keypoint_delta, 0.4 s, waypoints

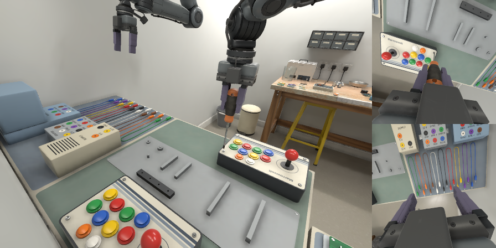R -263 75 798, -10 99 -13, -80 0 60, 94. L 139 184 457, 0 100 1, -88 0 48, 32. Base. Camera 400, 2 48 88, 100 -4 0

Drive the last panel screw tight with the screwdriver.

R500500500 L501502499509499497494499505 B500500500
